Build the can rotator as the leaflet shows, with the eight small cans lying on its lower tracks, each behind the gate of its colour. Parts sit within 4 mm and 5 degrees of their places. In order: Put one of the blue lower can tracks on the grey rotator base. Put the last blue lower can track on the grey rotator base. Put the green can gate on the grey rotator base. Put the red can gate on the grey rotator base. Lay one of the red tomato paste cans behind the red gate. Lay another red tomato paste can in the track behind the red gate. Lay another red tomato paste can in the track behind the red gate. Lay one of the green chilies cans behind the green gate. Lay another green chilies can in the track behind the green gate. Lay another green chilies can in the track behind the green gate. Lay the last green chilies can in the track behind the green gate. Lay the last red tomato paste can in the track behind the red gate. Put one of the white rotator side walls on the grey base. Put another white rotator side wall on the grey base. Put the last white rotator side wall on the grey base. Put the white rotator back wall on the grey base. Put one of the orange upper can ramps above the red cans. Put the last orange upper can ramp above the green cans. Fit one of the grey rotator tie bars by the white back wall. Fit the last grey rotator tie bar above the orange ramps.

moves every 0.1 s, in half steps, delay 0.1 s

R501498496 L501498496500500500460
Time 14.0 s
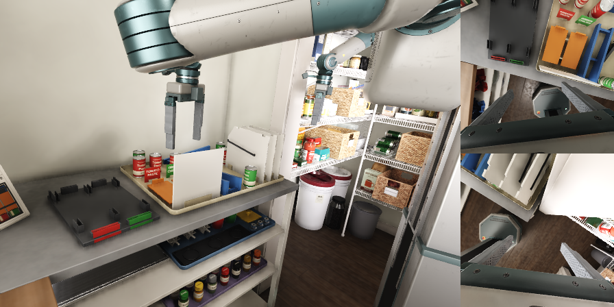C517 R605544547500600500542500591128e674428558 L470553439500600500542500591128e472488354

L493498491500498500460
L480496483500496500460
L458496470500494500460
L436494455500490500460
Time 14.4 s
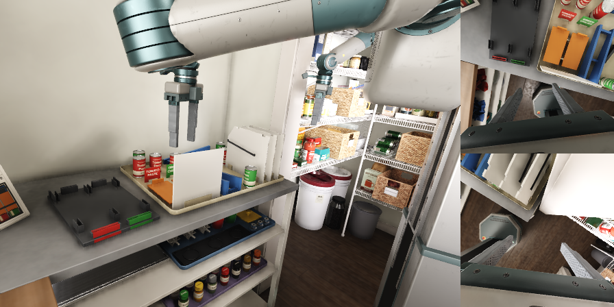C517 R605545547500600500542500591128e674428558 L468553438500600500541500591066e472488353

L414492439500486500479
L399490429500482500500
L391490426502482500500
R502498498 L387490424502482502500
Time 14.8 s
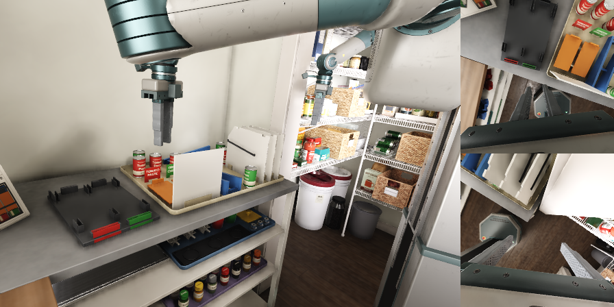C517 R605544547500600500542500591128e674428558 L454552428501600500533500594030e472486346

L386490423500482502500
L386490423500482502500
L386490423500480500500
L387490424500480502500
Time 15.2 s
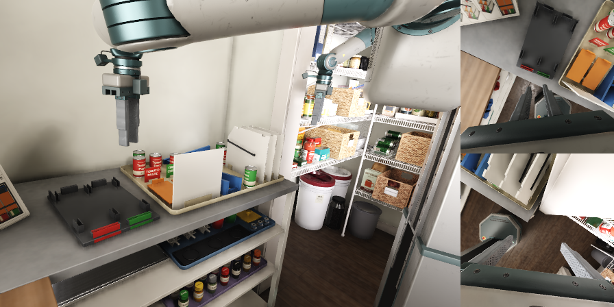C517 R605544547500600500542500591128e674428558 L434550416501600500523500597030e472482340

L391490424500482502500
L399490429500484502500
L416490440500486502500
L436494455500490502500
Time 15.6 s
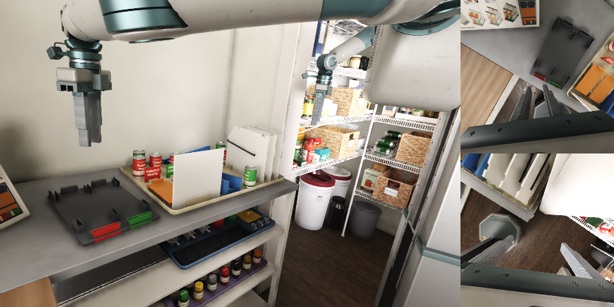C517 R605544547500600500542500591128e674428558 L414549403501600500512500599030e471479339

L459496472500494502500
hold
L495496495500498502500
hold
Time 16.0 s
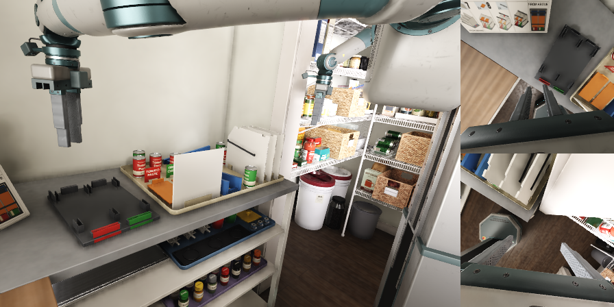C517 R605544547500600500542500591128e674428558 L409549400501600500509500600030e471478340

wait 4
L503498496
hold
hold
L503498496
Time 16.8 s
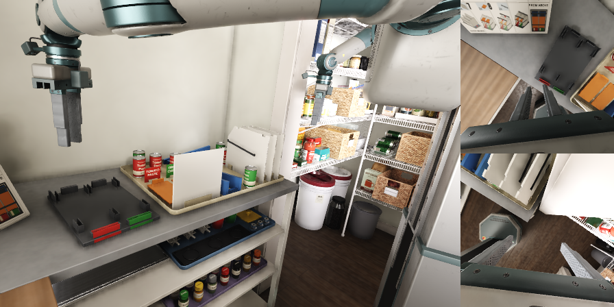C517 R605544547500600500542500591128e674428558 L409548399500600500509500600030e471478340

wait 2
B500500499
B502498493
B504495482
B507491470
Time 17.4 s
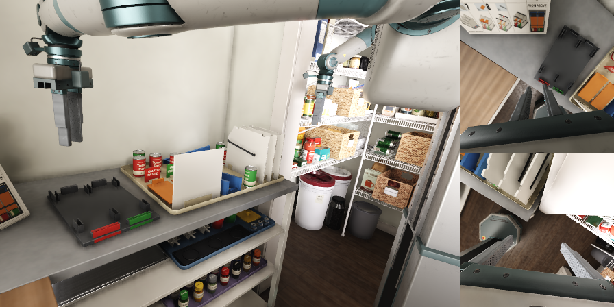C517 R607544548500600500543500590128e675428558 L409548402500600500510500599030e470478341

B509487458
B511483448
B513481439
B514479431
